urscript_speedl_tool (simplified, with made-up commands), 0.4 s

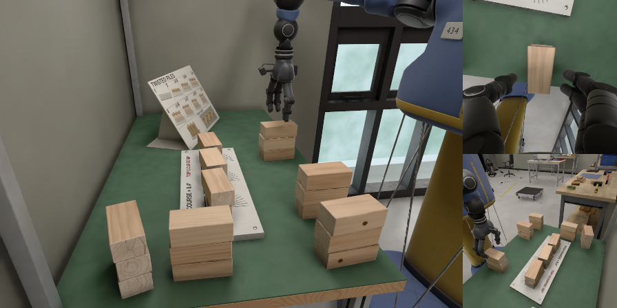R 171 303 994, 0 100 0, -23 0 97, 85, tips 0 -55 177, 15 53 178, -15 53 178. Base. Camera 486, 0 43 90, 100 0 0

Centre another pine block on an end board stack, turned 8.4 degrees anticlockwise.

speedl(in_tool([-0.001, -0.003, 0.076, 0.00, -0.02, 0.02]), a=5)
rq_move(139)
set_thumb([0.000, 0.019, 0.000])
set_index([0.000, -0.019, 0.000])
set_middle([0.000, -0.019, 0.000])
set_base([0.000, 0.000, 0.000])
